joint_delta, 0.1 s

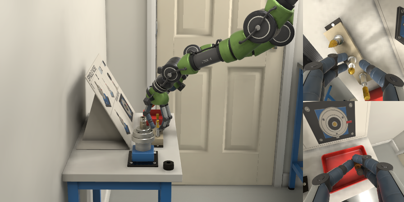R joints 16 -8 87 38 -49 61, 526 -324 88, 52 -37 -77, -37 -91 19, 0, tips 0 -7 145, 12 7 146, -12 10 147. L joints -34 29 38 12 -27 163, 557 -119 50, 0 0 -100, 73 -68 0, 21, tips 0 19 145, 12 -20 146, -12 -18 146. Torso joints 813. Base. Camera 789 1486 626, -13 -95 -28, -99 13 0

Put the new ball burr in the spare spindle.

Rt500504498i500498499m500494498 L500503496495496504491t500496501i500504501m500504501 B500500500
